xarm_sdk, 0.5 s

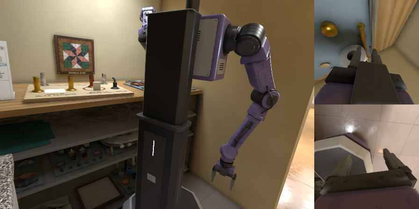R 199 -242 420, 0 0 -100, 0 -100 0, 94. L 560 550 948, 51 25 -82, 45 73 51, 33. Base. Camera -688 -356 1082, 80 54 -27, 58 -81 7
right.set_servo_cartesian([199.4, -241.6, 420.3, -180.0, 0.0, 0.0])
right.set_gripper_position(850)
left.set_servo_cartesian([560.3, 549.5, 948.4, 148.3, 15.1, 139.0])
left.set_gripper_position(299)
base.move(0.0, 0.0, 0.0)

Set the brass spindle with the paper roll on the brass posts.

right.set_servo_cartesian([199.3, -241.6, 420.3, -180.0, 0.0, 0.0])
left.set_servo_cartesian([551.2, 564.5, 941.5, 171.4, 0.5, 164.1])
left.set_gripper_position(245)
